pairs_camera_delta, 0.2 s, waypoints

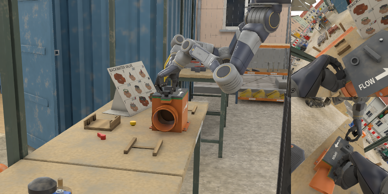R 165 -79 1949, 0 98 21, -25 20 -95, 29, tips 13 24 124, 24 66 126, 6 69 126, -10 40 61, -21 39 55. L 98 -26 1710, 0 98 21, 97 4 -23, 29, tips 17 -23 124, 24 -67 125, 6 -68 125, -10 -40 62, -21 -39 56. Base. Camera 544, 0 -98 -21

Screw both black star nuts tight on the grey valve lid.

R: position x=+0 y=-1 z=+1 rotation rx=-0.1 ry=+25.9 rz=+5.6 grip=-15 thumb thumb_x=+5 thumb_y=+15 thumb_z=-3 index index_x=-2 index_y=-9 index_z=-2 middle middle_x=-1 middle_y=-11 middle_z=-3 ring ring_x=+0 ring_y=+0 ring_z=-3 little little_x=+0 little_y=+0 little_z=-2 | L: position x=+0 y=+0 z=-1 rotation rx=-0.1 ry=+24.8 rz=+5.9 grip=-15 thumb thumb_x=-1 thumb_y=-16 thumb_z=-4 index index_x=-1 index_y=+6 index_z=-1 middle middle_x=+0 middle_y=+8 middle_z=-3 ring ring_x=+0 ring_y=+0 ring_z=-3 little little_x=+0 little_y=-1 little_z=-2 | base forward=+0 left=+0 turn_left=+0.0
